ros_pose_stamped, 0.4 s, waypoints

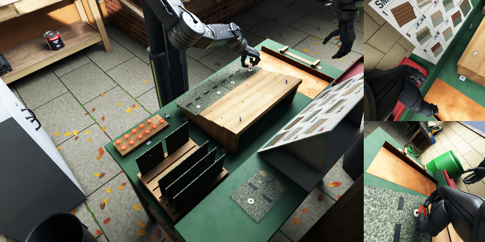R 376 117 914, 20 -7 -98, 56 83 5, 9, tips 15 24 92, 15 52 91, 5 38 55, -8 36 49, -18 34 44. L 616 281 1036, -34 0 -94, -88 34 32, 60, tips 12 -3 105, 18 -75 105, 3 -76 105, -10 -76 102, -23 -76 91. Base. Camera 892 -677 1625, -53 38 -76, 65 75 -8
right_pose: {position: {x: 0.3764, y: 0.1169, z: 0.9137}, orientation: {x: 0.292, y: 0.950, z: -0.005, w: 0.106}}
right_gripper: {position: 0.0086}
right_thumb: {thumb_x: 0.0149, thumb_y: 0.0237, thumb_z: 0.0916}
right_index: {index_x: 0.0149, index_y: 0.0521, index_z: 0.0911}
right_middle: {middle_x: 0.0053, middle_y: 0.0375, middle_z: 0.0548}
right_ring: {ring_x: -0.0083, ring_y: 0.0355, ring_z: 0.0487}
right_little: {little_x: -0.0184, little_y: 0.0341, little_z: 0.0440}
left_pose: {position: {x: 0.6160, y: 0.2808, z: 1.0362}, orientation: {x: 0.564, y: -0.807, z: -0.100, w: 0.141}}
left_gripper: {position: 0.0601}
left_thumb: {thumb_x: 0.0124, thumb_y: -0.0028, thumb_z: 0.1048}
left_index: {index_x: 0.0177, index_y: -0.0753, index_z: 0.1053}
left_middle: {middle_x: 0.0035, middle_y: -0.0757, middle_z: 0.1051}
left_ring: {ring_x: -0.0104, ring_y: -0.0764, ring_z: 0.1021}
left_little: {little_x: -0.0228, little_y: -0.0765, little_z: 0.0912}
base: {forward: 0.0000, left: 0.0000, turn_left: 0.000}

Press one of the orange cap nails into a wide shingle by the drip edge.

right_pose: {position: {x: 0.3783, y: 0.1166, z: 0.9065}, orientation: {x: 0.293, y: 0.951, z: 0.005, w: 0.101}}
right_gripper: {position: 0.0000}
right_thumb: {thumb_x: 0.0149, thumb_y: 0.0286, thumb_z: 0.0886}
right_index: {index_x: 0.0157, index_y: 0.0492, index_z: 0.0904}
right_middle: {middle_x: 0.0053, middle_y: 0.0370, middle_z: 0.0563}
right_ring: {ring_x: -0.0083, ring_y: 0.0350, ring_z: 0.0502}
right_little: {little_x: -0.0174, little_y: 0.0341, little_z: 0.0455}
left_pose: {position: {x: 0.6161, y: 0.2807, z: 1.0361}, orientation: {x: 0.565, y: -0.807, z: -0.101, w: 0.141}}
left_gripper: {position: 0.0600}
left_thumb: {thumb_x: 0.0126, thumb_y: -0.0035, thumb_z: 0.1047}
left_index: {index_x: 0.0177, index_y: -0.0755, index_z: 0.1053}
left_middle: {middle_x: 0.0035, middle_y: -0.0758, middle_z: 0.1052}
left_ring: {ring_x: -0.0104, ring_y: -0.0762, ring_z: 0.1021}
left_little: {little_x: -0.0231, little_y: -0.0779, little_z: 0.0913}
base: {forward: 0.0000, left: -0.0001, turn_left: 0.000}
